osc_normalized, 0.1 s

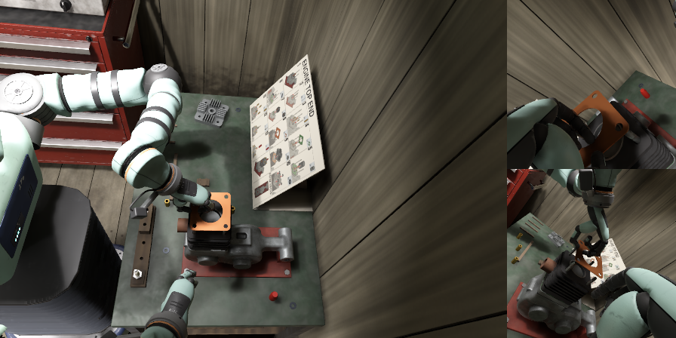R 475 -185 1081, 8 20 -98, 37 91 21, 49, tips 12 -3 105, 13 82 105, 6 37 62. L 486 2 1052, 2 0 -100, -100 -1 -2, 5, tips 14 -25 90, 15 -50 91, 5 -37 57. Base. Camera 512 -331 1797, 12 51 -85, 99 -2 13

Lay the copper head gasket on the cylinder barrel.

[0.000, 0.000, 0.000, 0.000, 0.000, 0.000, -0.22, 0.000, 0.000, 0.000, 0.000, 0.000, 0.000, 0.000, 0.000, 0.000, 0.000, 0.000, 0.000, 0.000, 0.000, 0.000, 1.00, 0.000, 0.000, 0.000, 0.000, 0.000, 0.000, 0.000, 0.000, 0.000, 0.000, 0.000, 0.000]
